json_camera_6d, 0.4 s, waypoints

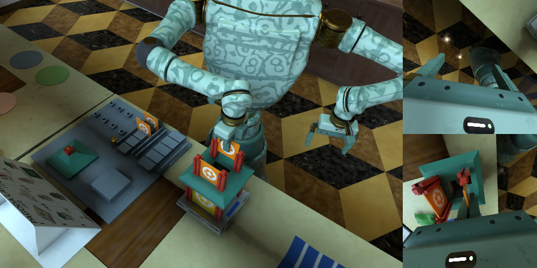R 81 39 971, -4 67 74, 60 -58 55, 3. L 414 41 1054, -5 66 75, -97 -20 11, 110. Base. Camera 1009, 5 -67 -74
{"right": {"position": [0.081, 0.039, 0.971], "rotation": [-0.797, -0.472, 0.376, 0.602, -0.578, 0.551], "gripper": 0.003}, "left": {"position": [0.414, 0.041, 1.054], "rotation": [-0.229, 0.722, -0.653, -0.972, -0.205, 0.114], "gripper": 0.110}, "base": [0.000, 0.000, 0.000]}

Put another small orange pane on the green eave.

{"right": {"position": [0.079, 0.064, 0.998], "rotation": [-0.795, -0.474, 0.379, 0.606, -0.575, 0.551], "gripper": 0.000}, "left": {"position": [0.414, 0.041, 1.054], "rotation": [-0.229, 0.722, -0.653, -0.972, -0.204, 0.114], "gripper": 0.110}, "base": [0.000, 0.000, 0.000]}
